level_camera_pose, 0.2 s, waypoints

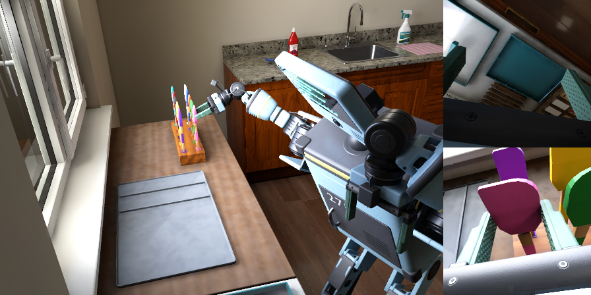R -147 676 1604, -90 39 -19, -21 -1 98, 51. L 271 518 605, 0 100 0, 54 0 -84, 110. Base. Camera 903, -3 47 88, 100 6 0
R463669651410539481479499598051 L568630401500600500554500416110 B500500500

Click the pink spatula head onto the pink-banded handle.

R463673651411541481479500598037 L568630402500600500554500416110
